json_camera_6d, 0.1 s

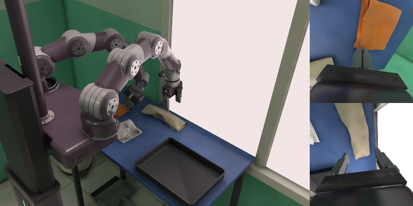R 87 5 1605, 3 79 62, 68 -47 56, 78. L -141 12 1739, -35 57 74, -70 -69 20, 7. Base. Camera 1041, 1 -82 -58
{"right": {"position": [0.087, 0.005, 1.605], "rotation": [-0.730, -0.404, 0.552, 0.683, -0.469, 0.560], "gripper": 0.078}, "left": {"position": [-0.141, 0.012, 1.739], "rotation": [-0.625, 0.443, -0.642, -0.696, -0.688, 0.203], "gripper": 0.007}, "base": [0.000, 0.000, 0.000]}

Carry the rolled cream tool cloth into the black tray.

{"right": {"position": [0.087, 0.005, 1.605], "rotation": [-0.730, -0.403, 0.552, 0.683, -0.469, 0.560], "gripper": 0.078}, "left": {"position": [-0.140, 0.008, 1.735], "rotation": [-0.625, 0.442, -0.643, -0.696, -0.689, 0.202], "gripper": 0.017}, "base": [0.000, 0.000, 0.000]}
